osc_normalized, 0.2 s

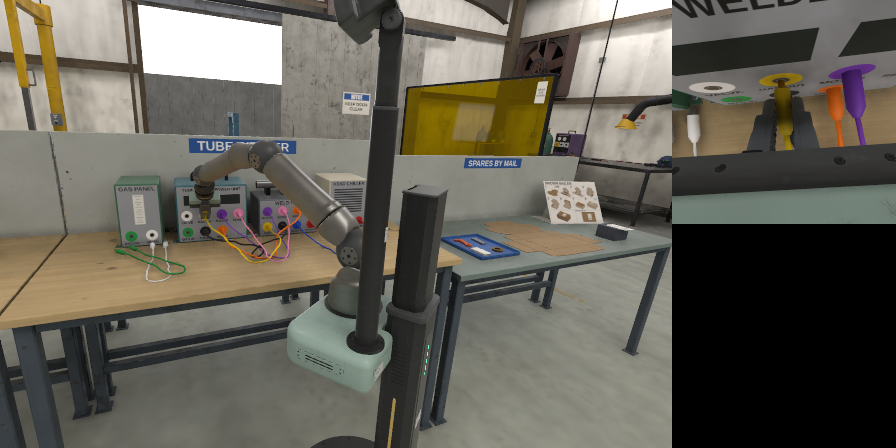R 793 -141 122, 45 -36 -82, -62 -78 0, 14. Base. Camera -348 832 530, 46 -84 -28, -87 -49 5

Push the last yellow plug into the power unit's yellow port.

[0.021, -0.015, 0.003, -0.009, -0.008, -0.010, 1.00, 0.000, 0.000, 0.000]
